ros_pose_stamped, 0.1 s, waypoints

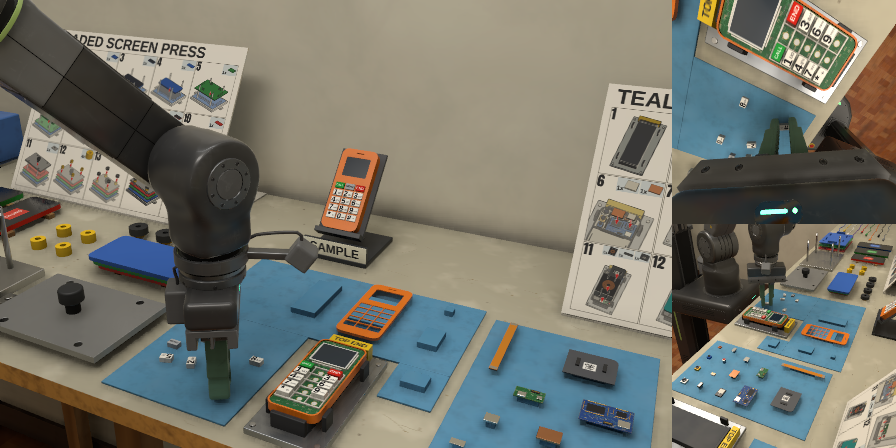R 345 -187 18, 0 0 -100, -87 -49 0, 13. Camera -156 -531 454, 84 36 -40, 40 -92 1
pose: {position: {x: 0.3446, y: -0.1869, z: 0.0178}, orientation: {x: 0.863, y: -0.504, z: -0.001, w: 0.001}}
gripper: {position: 0.0129}

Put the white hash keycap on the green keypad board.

pose: {position: {x: 0.3431, y: -0.2010, z: 0.0343}, orientation: {x: 0.786, y: -0.618, z: -0.001, w: 0.000}}
gripper: {position: 0.0062}
